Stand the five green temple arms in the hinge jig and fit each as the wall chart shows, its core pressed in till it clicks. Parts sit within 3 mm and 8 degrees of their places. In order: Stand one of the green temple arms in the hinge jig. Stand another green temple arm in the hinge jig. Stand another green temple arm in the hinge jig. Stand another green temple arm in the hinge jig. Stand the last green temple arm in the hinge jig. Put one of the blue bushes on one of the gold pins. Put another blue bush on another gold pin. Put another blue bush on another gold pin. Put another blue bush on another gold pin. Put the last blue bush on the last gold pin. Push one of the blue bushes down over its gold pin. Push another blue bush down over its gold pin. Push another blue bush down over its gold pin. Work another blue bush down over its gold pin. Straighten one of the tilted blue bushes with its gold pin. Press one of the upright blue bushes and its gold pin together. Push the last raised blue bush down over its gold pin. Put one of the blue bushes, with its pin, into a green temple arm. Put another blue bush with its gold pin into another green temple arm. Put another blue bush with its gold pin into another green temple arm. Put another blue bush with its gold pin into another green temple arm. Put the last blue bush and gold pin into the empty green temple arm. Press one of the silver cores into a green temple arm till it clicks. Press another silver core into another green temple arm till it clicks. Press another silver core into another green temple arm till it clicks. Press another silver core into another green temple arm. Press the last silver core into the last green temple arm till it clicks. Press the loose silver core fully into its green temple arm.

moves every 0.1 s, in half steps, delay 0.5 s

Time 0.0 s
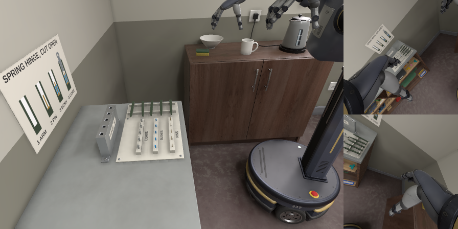C536 R559560501500600500403500525096t515488623i521606624m504606625r487607622l472604602e611514572 L583537410500600500597500475096t515512623i521394624m504394625r487393622l472396602e650533352

hold
E509504
E533513
E566525
E598537
E621546
E630549
E624547
E603539
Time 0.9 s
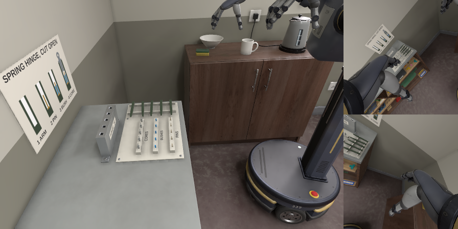C536 R559560501500600500403500525096t515488623i521606624m504606625r487607622l472604602e611514572 L583537410500600500597500475096t515512623i521394624m504394625r487393622l472396602e650533352

E569527
hold
hold
hold
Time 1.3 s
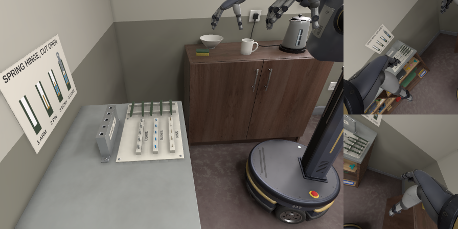C536 R559560501500600500403500525096t515488623i521606624m504606625r487607622l472604602e611514572 L583537410500600500597500475096t515512623i521394624m504394625r487393622l472396602e650533352

hold
hold
hold
hold
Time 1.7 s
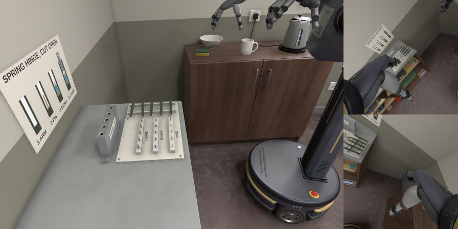C536 R559560501500600500403500525096t515488623i521606624m504606625r487607622l472604602e611514572 L583537410500600500597500475096t515512623i521394624m504394625r487393622l472396602e650533352

B500500502
B501500508
B503500517
B504500526
B505500533
R501500497 L501500497 B506500540
B507500547
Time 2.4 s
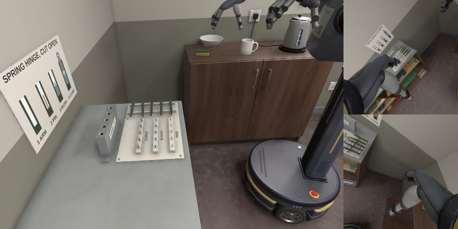C536 R559560500500600500403500524096t515488623i521606624m504606625r487607622l472604602e610514571 L584537409500600500597500476096t515512623i521394624m504394625r487393622l472396602e651533351

L502500499 B508500554
R499500498 B509501560
B510501565
B511501569
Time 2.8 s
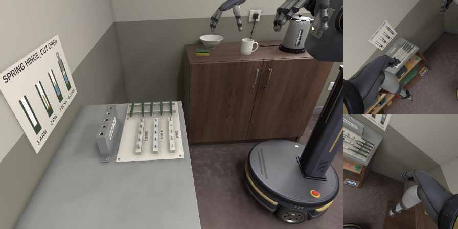C536 R556560491500600500401500516096t515488623i521606624m504606625r487607622l472604602e600514564 L588537401500600500599500484096t515512623i521394624m504394625r487393622l472396602e662533349

L502500499 B512501573
B512501577
B512501579
R502498500 B512501580
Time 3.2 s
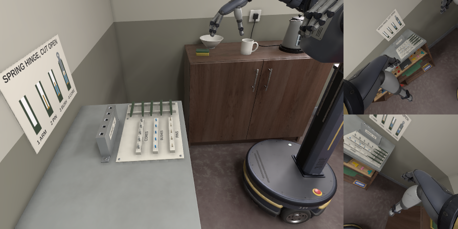C536 R553560469500600500400500499096t515488623i521606624m504606625r487607622l472604602e582514547 L601537386500600500600500501096t515512623i521394624m504394625r487393622l472396602e683533348

B512501581
B512501581
B513501580
B513501578
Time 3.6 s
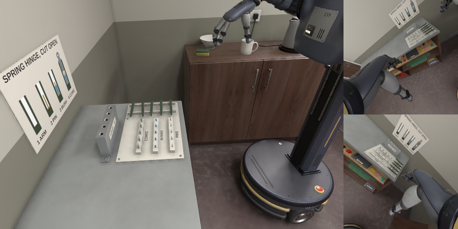C536 R556560436500600500404500473096t515488623i521606624m504606625r487607622l472604602e565514522 L623538369500600500596500527096t515512623i521394624m504394625r487393622l472396602e710533352

R500500500 B512501576
B511501573
B510501568
B509501563
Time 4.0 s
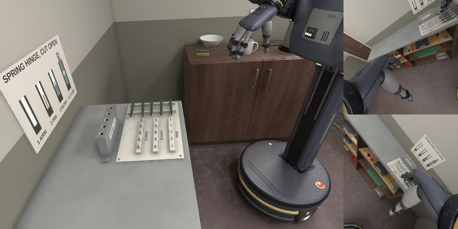C536 R565560409500600500412500453096t515488623i521606624m504606625r487607622l472604602e554514492 L645538358500600500588500547096t515512623i521394624m504394625r487393622l472396602e736533363

R499500502 B509501557
B508501552
B507501545
R499500502 B506501538
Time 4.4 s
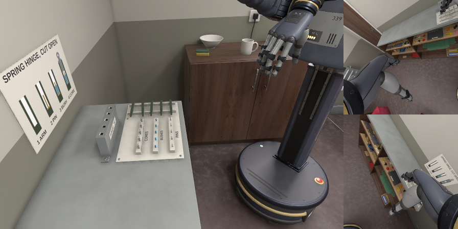C536 R580560384500600500425500434096t515488623i521606624m504606625r487607622l472604602e550514463 L670538353500600500575500566096t515512623i521394624m504394625r487393622l472396602e757533378

L499498502 B505501530
L497498501 B503501522
R496500502 B502501514
L497500500 B501500507
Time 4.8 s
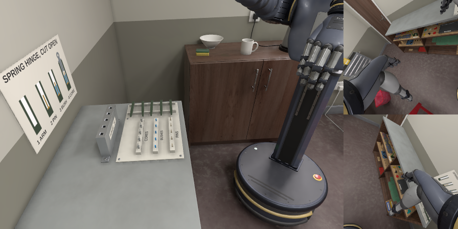C536 R596560367500600500439500421096t515488623i521606624m504606625r487607622l472604602e552514442 L690538353500600500561500579096t515512623i521394624m504394625r487393622l472396602e770533392

B504501502
B513501501
B525500500
B536500496
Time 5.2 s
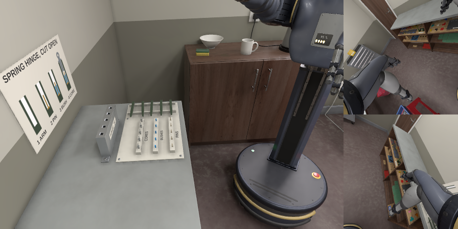C536 R603560361500600500445500417096t515488623i521606624m504606625r487607622l472604602e553514433 L698537354500600500555500583096t515512623i521394624m504394625r487393622l472396602e774533398

B545500496
B553500498
B559500498
B563500499
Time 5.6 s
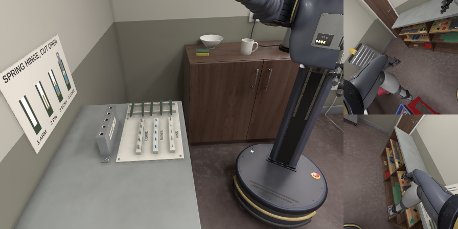C536 R603559358500600500446500416096t515488623i521606624m504606625r487607622l472604602e551514427 L698537353500600500554501584096t515512623i521394624m504394625r487393622l472396602e772533395

B565500499
B565500500
B563500500
B559500500
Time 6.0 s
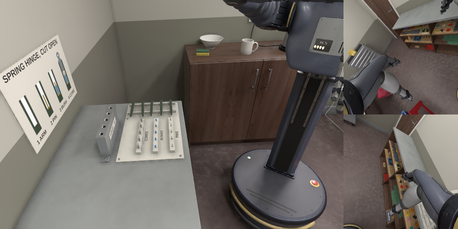C536 R591560340500600500446500416096t515488623i521606624m504606625r487607622l472604602e538514408 L686537334500600500554500584096t515512623i521394624m504394625r487393622l472396602e760533376

B553499500
B545499500
B536499501
B526500502
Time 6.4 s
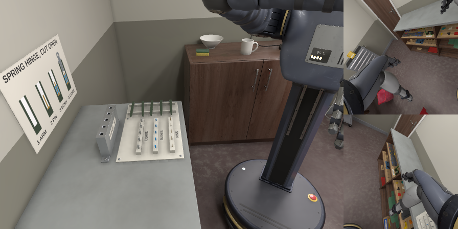C536 R574560312500600500446500416096t515488623i521606624m504606625r487607622l472604602e523514384 L668538307500600500554500584096t515512623i521394624m504394625r487393622l472396602e744533352

B514500501
B505500499
B501500493
B502500484
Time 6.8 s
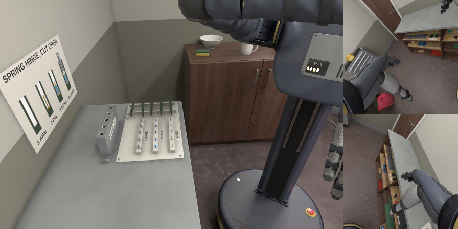C536 R562560295500600500446501416096t515488623i521606624m504606625r487607622l472604602e512514367 L657538289500600500554500584096t515512623i521394624m504394625r487393622l472396602e733533334

B504499473
R492502497 L494502495 B506499463
L492500497 B508499454
B509499446
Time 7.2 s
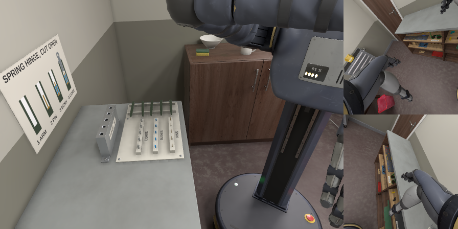C536 R560560292500600500446500416096t515488623i521606624m504606625r487607622l472604602e509514364 L655538286500600500555500584096t515512623i521394624m504394625r487393622l472396602e730533330

B510499438
L499500502 B511499433
B512499428
R497500501 B512499425
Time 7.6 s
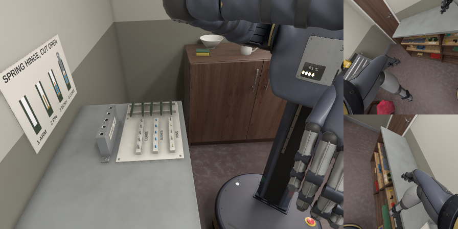C536 R548560297500600500438500422096t515488623i521606624m504606625r487607622l472604602e504514374 L642538281500600500562500578096t515512623i521394624m504394625r487393622l472396602e720533316

B512499422
L499498502 B513499422
B513499422
R500500502 B512499424
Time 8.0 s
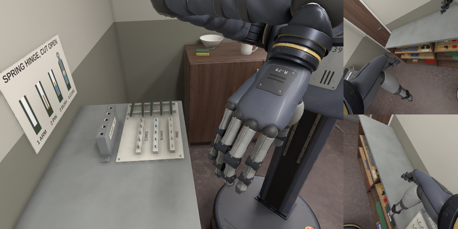C536 R526560309500600500424500435096t515488623i521606624m504606625r487607622l472604602e497514394 L614537276500600500576500565096t515512623i521394624m504394625r487393622l472396602e696533293

B511499427
B511499432
B510499438
B509499445
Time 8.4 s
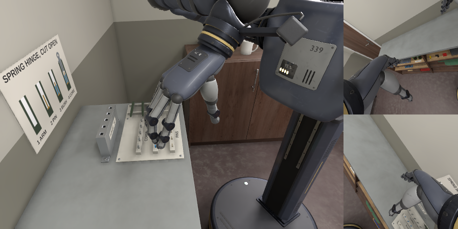C536 R501560329500600500411500455096t515488623i521606624m504606625r487607622l472604602e494514419 L579537276500600500589500545096t515512623i521394624m504394625r487393622l472396602e663534273

R502500498 L502500500 B508499453
B506499462
B505499471
B503499481
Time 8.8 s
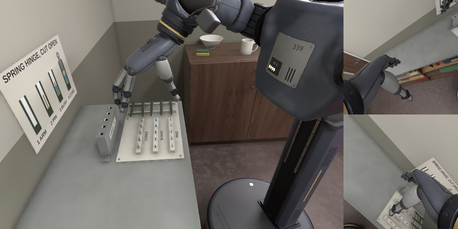C536 R482560355500600500402500478096t515488623i521606624m504606625r487607622l472604602e496514442 L545537284500600500598500522096t515512623i521394624m504394625r487393622l472396602e630534262

L504500499 B501499491
R501500498
R503498497
hold
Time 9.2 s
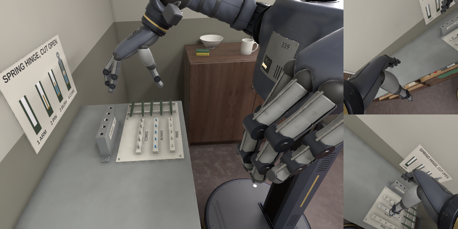C536 R476560369500600500401500489096t515488623i521606624m504606625r487607622l472604602e500514454 L530538291500600500599500511096t515512623i521394624m504394625r487393622l472396602e611534259

hold
B500500500
R500494500 L500494500e502496499
R502482499e500482500 L502482499e500482500
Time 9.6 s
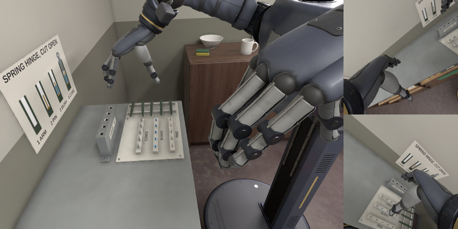C536 R475560371500600500400500492096t515488623i521606624m504606625r487607622l472604602e500514455 L528538293500600500600500508096t515512623i521394624m504394625r487393622l472396602e609533259

R502468499e500468500 L500468500e500468500
R501456502e500458500 L501456502e496460499
R499446502e502452499 L501446502e487458497
R498448501e502454499 L500448500e489460497
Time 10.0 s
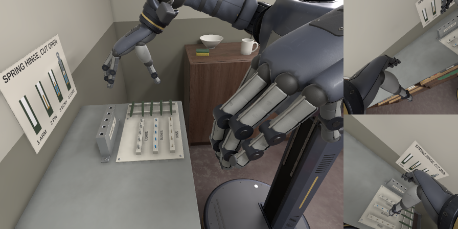C536 R475560371500600500400500492096t515488623i521606624m504606625r487607622l472604602e500514455 L527537293500600500600500508096t515512623i521394624m504394625r487393622l472396602e609533259

R500458500e500460500 L500458500e496462499
R502464499e500462500 L500462500e502460499
R500462500e500462500 L500462500e500460500
R500464500e500462500 L501464502e502460501
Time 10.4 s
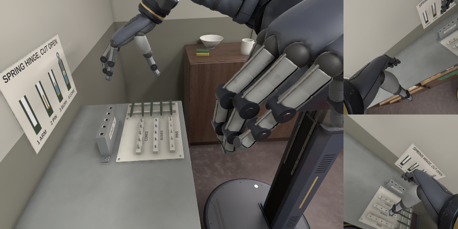C536 R475550371500600500400500492096t515488623i521606624m504606625r487607622l472604602e501505455 L528528293500600500600500508096t515512623i521394624m504394625r487393622l472396602e608525259

R501464502e500462500 L501464502e502462501
R501462502e500464500 L500462500e500462500
R500468500e498466501 L500468500e506462500
R500482500e498474501 L500482500e516466504
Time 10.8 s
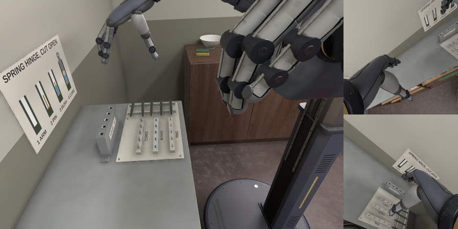C536 R475540371500600500400500492096t515488623i521606624m504606625r487607622l472604602e501496455 L528518292500600500600500508096t515512623i521394624m504394625r487393622l472396602e607516259

hold
hold
hold
hold
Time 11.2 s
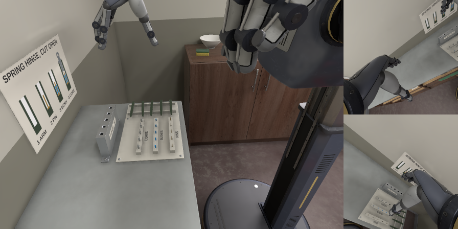C536 R475533371500600500400500492096t515488623i521606624m504606625r487607622l472604602e500488455 L528511292500600500600500508096t515512623i521394624m504394625r487393622l472396602e608508259

hold
E493499
E474498
E445495
